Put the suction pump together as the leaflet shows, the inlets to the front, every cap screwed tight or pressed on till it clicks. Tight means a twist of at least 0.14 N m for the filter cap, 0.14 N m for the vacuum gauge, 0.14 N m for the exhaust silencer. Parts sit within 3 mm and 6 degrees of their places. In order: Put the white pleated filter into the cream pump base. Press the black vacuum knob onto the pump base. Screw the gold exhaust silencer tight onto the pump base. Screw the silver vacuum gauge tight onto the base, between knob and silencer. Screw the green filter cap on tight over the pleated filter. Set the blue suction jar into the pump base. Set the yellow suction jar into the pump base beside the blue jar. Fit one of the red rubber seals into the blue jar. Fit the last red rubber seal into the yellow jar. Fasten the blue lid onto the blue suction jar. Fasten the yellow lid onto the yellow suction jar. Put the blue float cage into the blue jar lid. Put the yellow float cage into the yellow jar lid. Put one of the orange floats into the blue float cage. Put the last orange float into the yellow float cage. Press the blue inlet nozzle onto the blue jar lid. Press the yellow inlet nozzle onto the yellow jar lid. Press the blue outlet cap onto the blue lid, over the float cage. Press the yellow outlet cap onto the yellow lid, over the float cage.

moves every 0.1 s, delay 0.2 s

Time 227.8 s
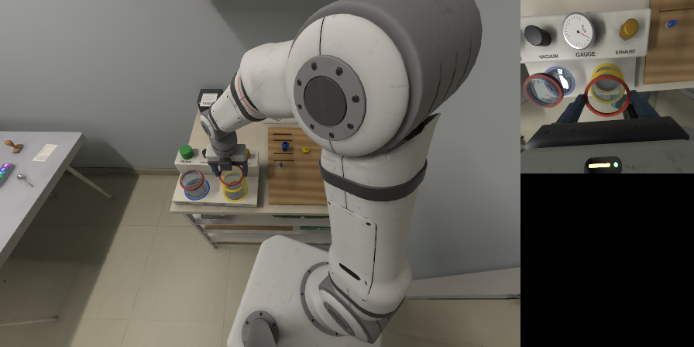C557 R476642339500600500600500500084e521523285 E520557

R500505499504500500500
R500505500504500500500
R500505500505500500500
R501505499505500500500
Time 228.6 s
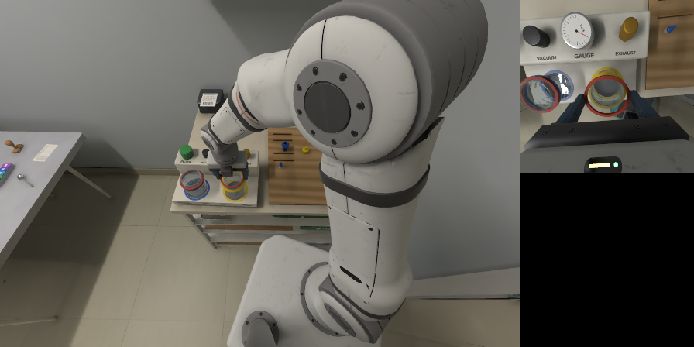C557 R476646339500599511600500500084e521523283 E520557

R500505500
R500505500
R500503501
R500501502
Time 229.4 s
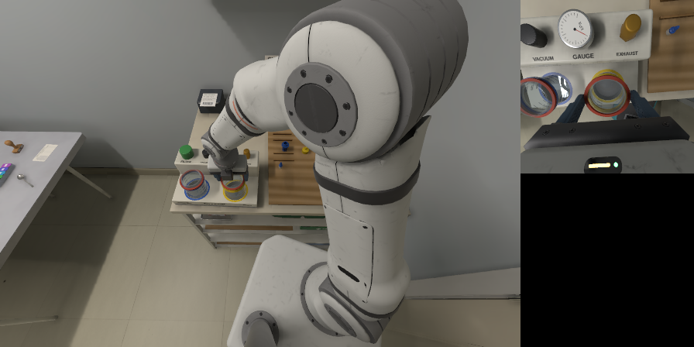C557 R476649339500599515600500500084e519524284 E520557

R501503501493500500500
R500504500493500500500
R499504499494500500500
R499505498495500500500
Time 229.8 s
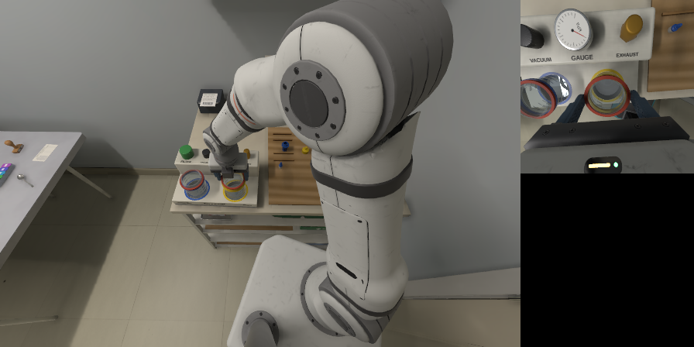C557 R477650340500600508600500500084e519525287 E520557

R500505498497500500500
R501504499
R500503499499500500516
R500502500
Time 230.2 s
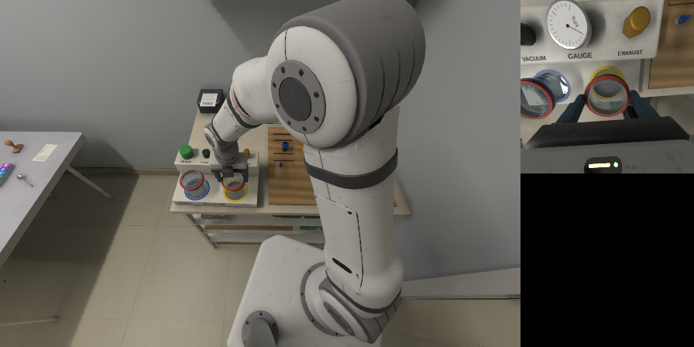C557 R476652339500600501600500500084e517527290 E520557

hold
hold
hold
hold
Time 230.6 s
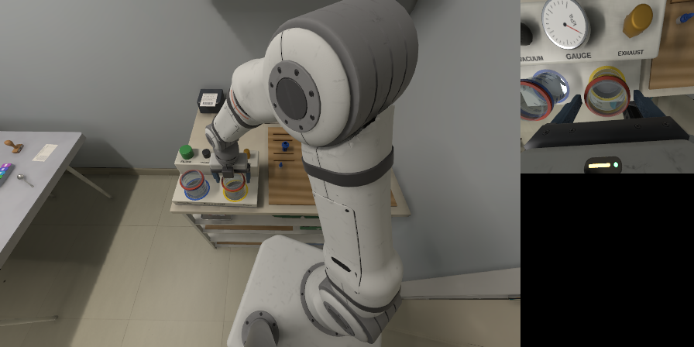C557 R476653339500600500600500500100e517527291 E520557

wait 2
R500493499
R502485500500500500505
R510479501500497500500
R520479502500495500500
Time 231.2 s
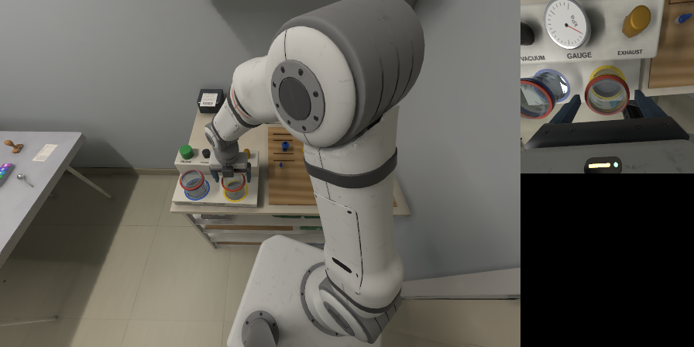C557 R477651339500600500600500500100e517527290 E520557

R535486504500492500497
R548495505500490500500
R553501506500489500500
R554504506500489500500
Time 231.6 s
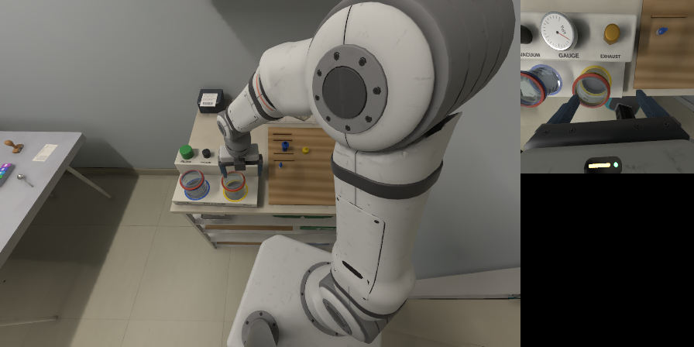C557 R488644341500600500600500509105e525522285 E520557

R554506506500489500500
R555507507500489500500
R555508507500489499500
R554508506500489499500
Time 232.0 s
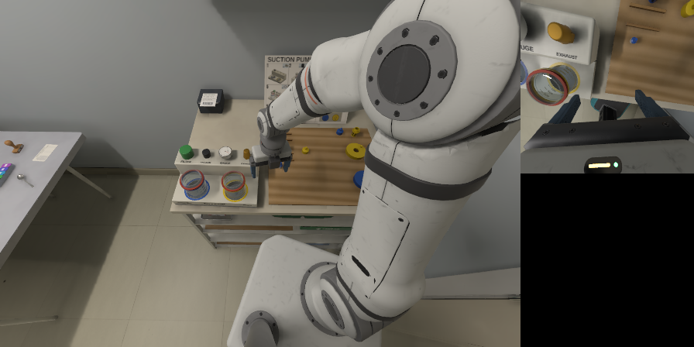C557 R515646344499600500596501528102e537520285 E520557

R554508506500489499500
R555509506500489499500
R555509507501489499500
R554510507501489500500
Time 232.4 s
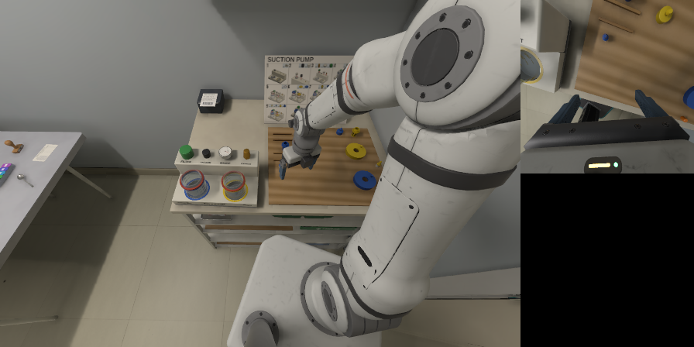C557 R539650347499600500590501543102e545520288 E520557

R554510506500489500500
R554511507500489499500
R554512507500489499500
R554513507500489499500
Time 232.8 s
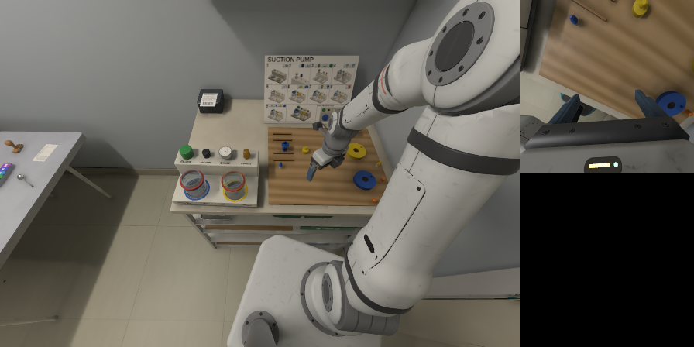C557 R562654350499600500582501558102e555523293 E520557

R554513506500489499500
R554513506501489499500
R552514507501489499500
R550514506500489499500
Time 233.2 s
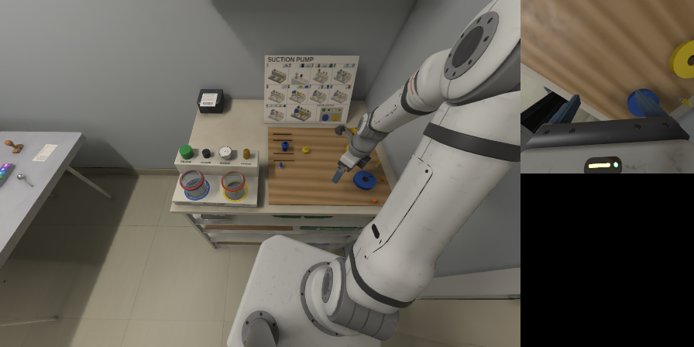C557 R586660353499600500571500570102e566528300 E520557

R544513506500491499500
R536511505500493500500
R525508503500495500500
R517505502500496499500
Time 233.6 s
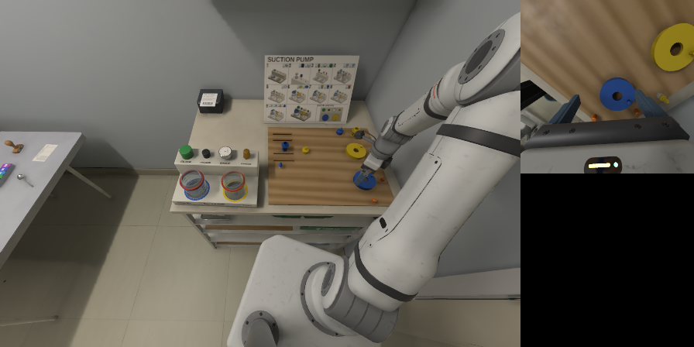C557 R604665355499600500560501580102e577534305 E520557

R509503501
hold
hold
hold
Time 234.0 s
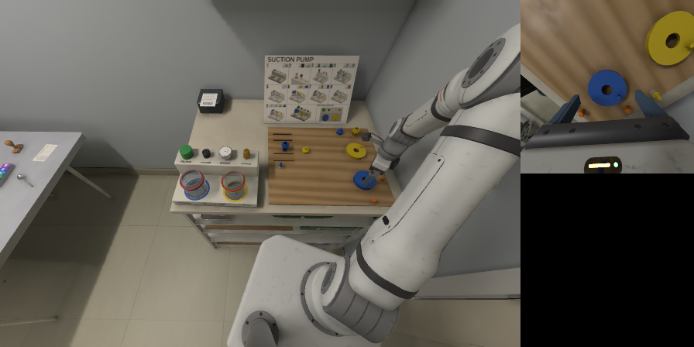C557 R609667356500600500558500582102e580536306 E520557

hold
R500505500
R500510500
R500515499
R500517499
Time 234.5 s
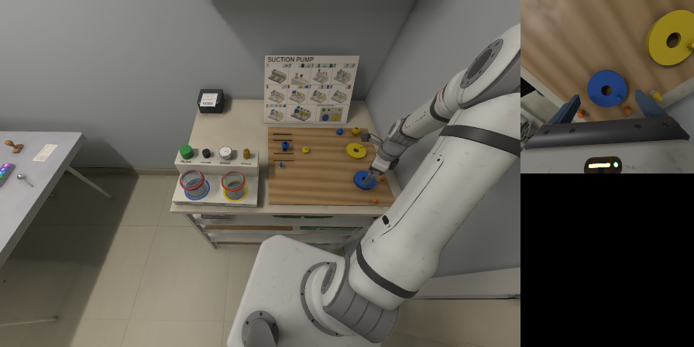C557 R609669356500600500558500582102e581537307 E520557

R500516499
R500514500
R500511500
R500508500
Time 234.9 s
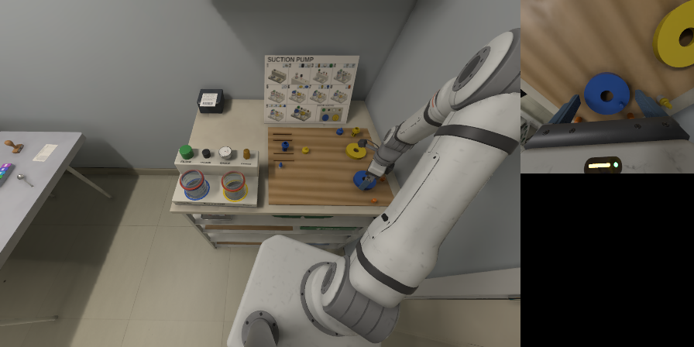C557 R609676356500600500558500582102e583541311 E520557

R500504500
hold
hold
R500500500500500500460
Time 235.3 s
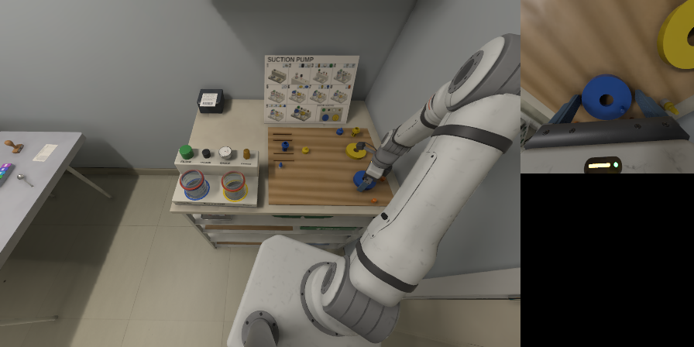C557 R609678356500600500558500582102e584542312 E520557

R500500500500500500460
R500500500500500500460
R500499500500500500460
R500499500500500500490
R500500500500500500490
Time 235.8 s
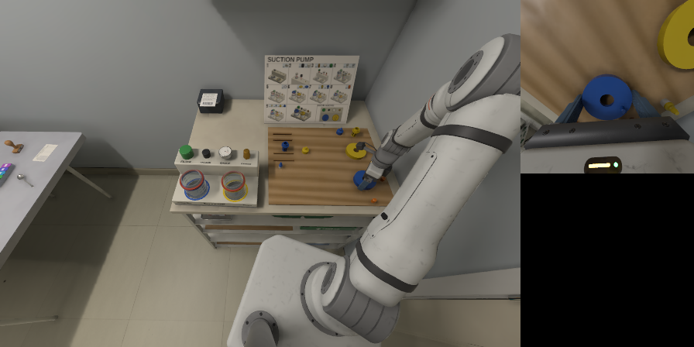C557 R609679356500600500558500582086e584542312 E520557

R500500500500500500490
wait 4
R500493500
R498486500500501500500
R491480499500505500500
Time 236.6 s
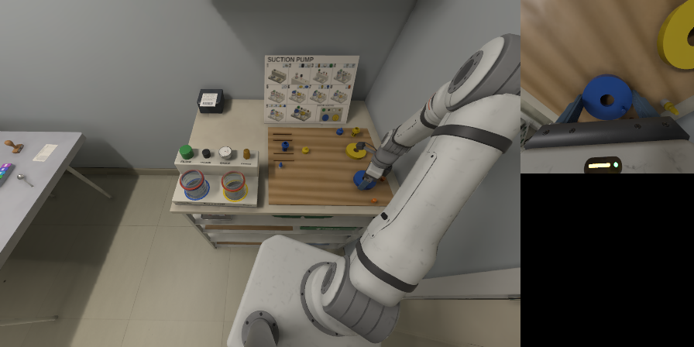C557 R609678356500600500558500582085e584542312 E520557

R481478498500509500500
R468480497500512500500
R457484496500515500500
R451486496500517500500
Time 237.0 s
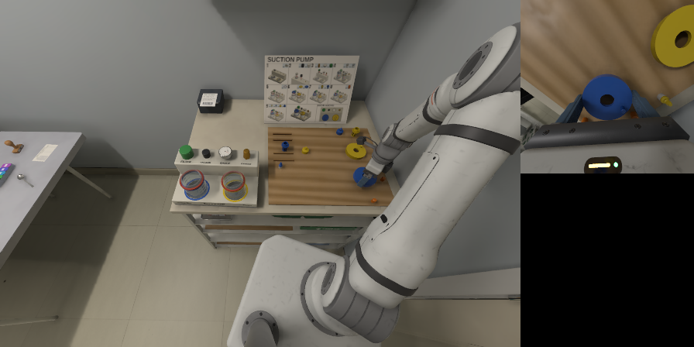C557 R603670355500600500565500576085e576535307 E520557

R450487496500517500500
R450487495500517501500
R449486495500517501500
R449486496500517500500
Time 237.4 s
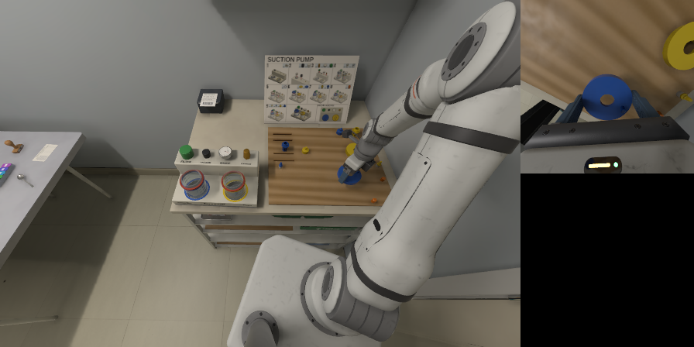C557 R585664354501600500580499560085e567530303 E520557

R449487496500517500500
R450487496500517501500
R450487496500517501500
R450487496499517501500
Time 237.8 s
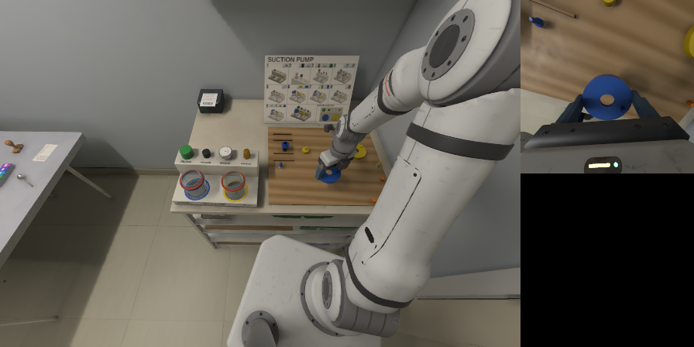C557 R560658351501600501594499534085e552524296 E520557

R449487496499517501500
R449487496500517500500
R449486496500517500500
R449487497500517501500
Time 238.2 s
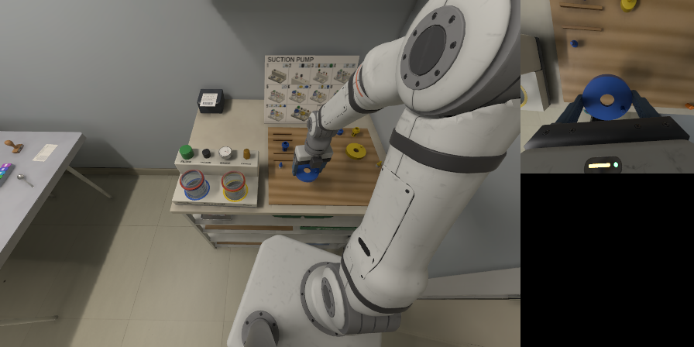C557 R541653349500600500599500511085e545522292 E520557

R449488497500518501500
R449488497500518501500
R448489497500517500500
R448490496500517500500
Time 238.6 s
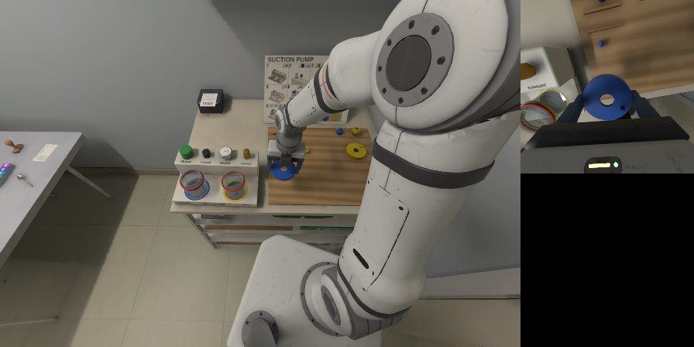C557 R516647347501600500598499481085e535521286 E520557

R448492497500517501500
R448493497500517501500
R448494497500517501500
R447494497500517500500
